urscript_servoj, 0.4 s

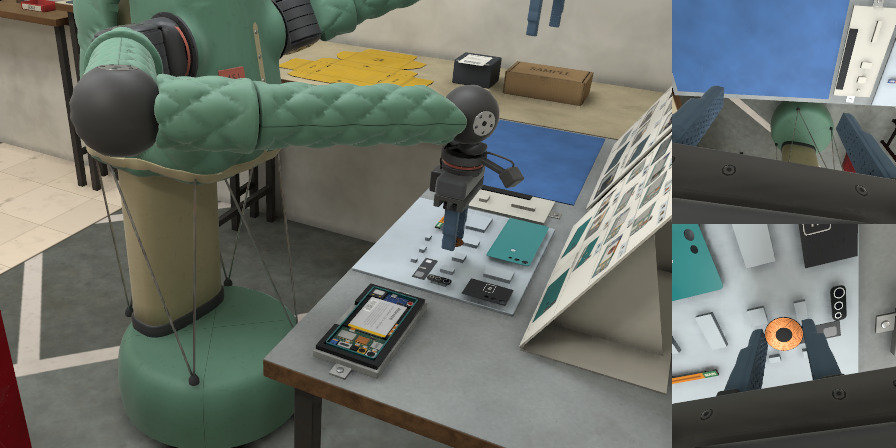R joints 101 43 -101 103 -83 85 49, 782 -177 62, 0 0 -100, 17 -98 0, 35. L joints 119 56 -95 107 -69 104 -128, 694 317 316, 0 0 -100, 0 -100 0, 110. Torso joints 489. Camera 1212 -1102 600, -52 72 -46, 80 60 3
servoj([1.7695, 0.7514, -1.7617, 1.7973, -1.4475, 1.4828, 0.8513]) # right
rq_move(174) # right
servoj([2.0802, 0.9861, -1.6510, 1.8608, -1.2047, 1.8140, -2.2328]) # left
rq_move(0) # left
set_torso([0.489])

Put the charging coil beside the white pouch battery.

servoj([1.7952, 0.9217, -1.7779, 1.8156, -1.4502, 1.5095, 0.7011]) # right
rq_move(179) # right
servoj([2.0797, 0.9858, -1.6513, 1.8589, -1.2049, 1.8143, -2.2343]) # left
